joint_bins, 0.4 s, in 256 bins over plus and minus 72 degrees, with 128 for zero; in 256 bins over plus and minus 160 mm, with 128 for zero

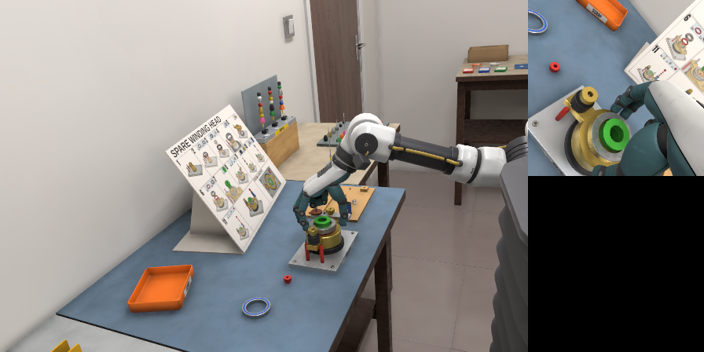R joints 4 21 105 27 -72 -6, 464 -311 76, -1 1 -100, 98 21 -1, 67, tips 15 6 124, 24 88 125, 6 88 125, -10 39 62, -21 39 56. Torso joints 440. Base. Camera 249 582 567, 33 -87 -37, -94 -31 -13

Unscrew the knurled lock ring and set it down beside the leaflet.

134 100 118 57 118 197 158 128 133 128 128 125 128 128 125 128 128 129 131 128 129 129 128 128 128 128
